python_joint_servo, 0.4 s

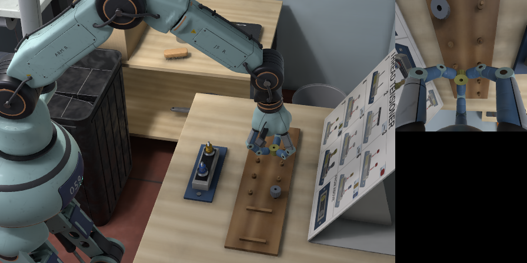R joints -9 37 84 0 47 -134, 581 93 56, 10 3 -99, -80 60 -6, 20, tips 0 -18 132, 16 9 132, -16 9 132. Torso joints 292. Base. Camera 718 -1069 1182, -20 71 -67, 97 24 -4
arm.servo_j([-0.151, 0.649, 1.464, -0.007, 0.812, -2.347])
arm.gripper.move(0.020)
arm.move_thumb(0.000, -0.018, 0.132)
arm.move_index(0.016, 0.009, 0.132)
arm.move_middle(-0.016, 0.009, 0.132)
torso.move(0.292)
base.move(0.000, 0.000, 0.000)

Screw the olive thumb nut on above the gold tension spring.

arm.servo_j([-0.156, 0.473, 1.669, -0.006, 0.836, -2.611])
arm.gripper.move(0.006)
arm.move_thumb(0.000, -0.016, 0.131)
arm.move_index(0.013, 0.007, 0.130)
arm.move_middle(-0.012, 0.006, 0.130)
